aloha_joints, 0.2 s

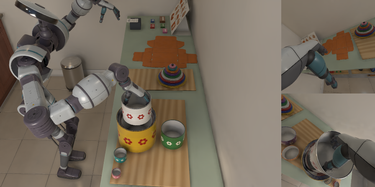R joints 113 68 -80 112 79 -84 40, 658 -346 295, -23 -4 -97, 97 5 -24, 106, tips 21 14 156, 31 150 140, 6 130 151. L joints 1 65 64 135 71 -109 37, 404 554 370, 0 0 -100, -92 -38 0, 119, tips 21 14 152, 30 -130 154, 6 -130 154. Torso joints 492. Base. Camera 796 -1473 1373, -6 75 -66, 100 6 -2
[0.017, 1.137, 1.115, 2.349, 1.240, -1.896, 0.642, 1.00, 0.021, 0.014, 0.152, 0.030, -0.130, 0.154, 0.006, -0.130, 0.154, 1.979, 1.189, -1.393, 1.961, 1.373, -1.471, 0.705, 0.89, 0.021, 0.014, 0.156, 0.031, 0.150, 0.140, 0.006, 0.130, 0.151, 0.492, 0.000, 0.000, 0.000]

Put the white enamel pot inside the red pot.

[0.017, 1.135, 1.116, 2.350, 1.239, -1.898, 0.640, 1.00, 0.021, 0.014, 0.152, 0.030, -0.130, 0.154, 0.006, -0.130, 0.154, 1.941, 1.199, -1.401, 1.973, 1.346, -1.435, 0.714, 1.00, 0.033, -0.053, 0.122, 0.030, 0.151, 0.139, 0.002, 0.169, 0.128, 0.492, 0.000, 0.000, 0.000]
